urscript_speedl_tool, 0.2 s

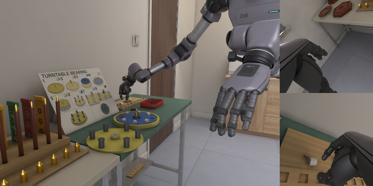R -100 304 1350, 1 100 0, -62 1 78, 16, tips 15 25 124, 22 68 125, 5 43 74, -11 40 66, -27 37 60. L 213 156 451, 0 100 0, 79 0 61, 96, tips 15 12 123, 26 -105 124, 5 -106 125, -16 -106 122, -40 -102 103. Base. Camera 360, 0 19 98, 100 -1 0

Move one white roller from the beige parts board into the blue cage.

speedl(in_tool([0.057, 0.054, 0.011, -0.03, 0.03, -0.39]), a=5) # right
rq_move(213) # right
set_thumb([0.000, 0.000, 0.000]) # right
set_index([0.000, 0.000, 0.000]) # right
set_middle([0.000, 0.000, 0.000]) # right
set_ring([0.000, 0.000, 0.000]) # right
set_little([0.000, 0.000, 0.000]) # right
speedl(in_tool([0.000, 0.000, 0.000, 0.00, 0.00, 0.00]), a=5) # left
rq_move(0) # left
set_thumb([0.000, 0.000, 0.000]) # left
set_index([0.000, 0.000, 0.000]) # left
set_middle([0.000, 0.000, 0.000]) # left
set_ring([0.000, 0.000, 0.000]) # left
set_little([0.000, 0.000, 0.000]) # left
set_base([0.000, 0.000, 0.00])
